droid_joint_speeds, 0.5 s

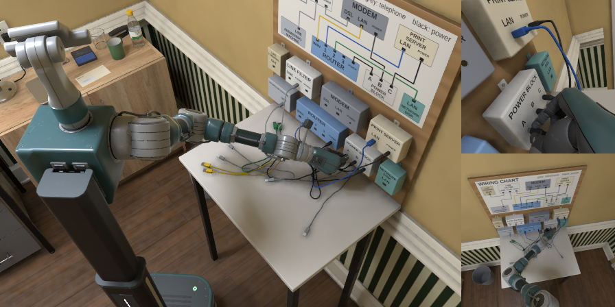R joints 50 2 103 89 -16 -19 32, 321 -710 117, 58 -62 -53, -73 -69 1, 0, tips 11 37 124, 16 57 126, 7 45 63, -10 43 56, -22 42 51. Torso joints 864. Base. Camera -626 -486 1248, 64 11 -76, 8 -99 -8

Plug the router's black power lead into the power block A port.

[0.00, 0.00, 0.00, 0.00, 0.00, 0.00, 0.00, 1.00, 0.000, 0.000, 0.000, 0.000, 0.000, 0.000, 0.000, 0.000, 0.000, 0.000, 0.000, 0.000, 0.000, 0.000, 0.000, 0.000, 0.000, 0.000, 0.000]
